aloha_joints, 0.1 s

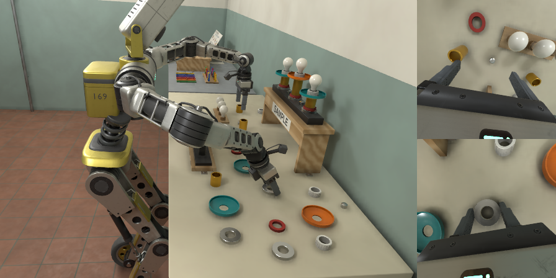R joints 96 60 -121 104 -117 40 44, 516 -278 16, 49 13 -86, 26 -97 0, 56. L joints 101 47 -104 83 -81 85 -145, 512 276 122, 0 0 -100, 0 100 0, 110. Torso joints 378. Base. Camera 153 -1155 618, 13 89 -43, 99 -12 7
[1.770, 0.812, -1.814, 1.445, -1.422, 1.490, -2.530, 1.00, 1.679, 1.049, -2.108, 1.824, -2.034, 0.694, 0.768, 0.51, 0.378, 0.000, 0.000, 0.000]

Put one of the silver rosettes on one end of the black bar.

[1.770, 0.814, -1.814, 1.446, -1.422, 1.490, -2.529, 1.00, 1.718, 1.063, -2.093, 1.862, -1.999, 0.735, 0.740, 0.36, 0.378, 0.000, 0.000, 0.000]
